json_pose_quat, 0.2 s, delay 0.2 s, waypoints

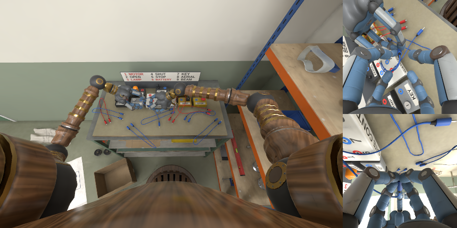R 607 146 143, 0 71 -71, -71 50 50, 9, tips 0 -13 174, 11 0 172, 4 15 176, -16 -4 176. L 609 220 202, 1 -70 -71, -100 -1 -1, 58, tips 0 39 179, 39 0 179, 0 -39 179, -39 0 179. Base. Head 0 60. Camera 104 2 918, 50 0 -87, 0 -100 0
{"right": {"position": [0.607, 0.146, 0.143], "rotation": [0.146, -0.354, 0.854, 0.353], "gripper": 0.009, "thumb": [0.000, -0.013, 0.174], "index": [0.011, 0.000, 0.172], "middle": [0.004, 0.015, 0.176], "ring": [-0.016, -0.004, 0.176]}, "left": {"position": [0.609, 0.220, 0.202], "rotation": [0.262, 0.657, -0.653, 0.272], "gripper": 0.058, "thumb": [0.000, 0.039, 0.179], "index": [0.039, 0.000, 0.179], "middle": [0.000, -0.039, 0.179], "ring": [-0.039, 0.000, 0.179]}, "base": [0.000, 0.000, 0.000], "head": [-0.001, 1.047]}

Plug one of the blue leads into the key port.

{"right": {"rotation": [0.144, -0.351, 0.855, 0.354], "gripper": 0.000, "index": [0.008, 0.000, 0.171], "middle": [0.000, 0.007, 0.171], "ring": [-0.008, 0.000, 0.171]}, "left": {"position": [0.607, 0.175, 0.161], "rotation": [0.238, 0.666, -0.650, 0.278]}, "head": [0.001, 1.048]}
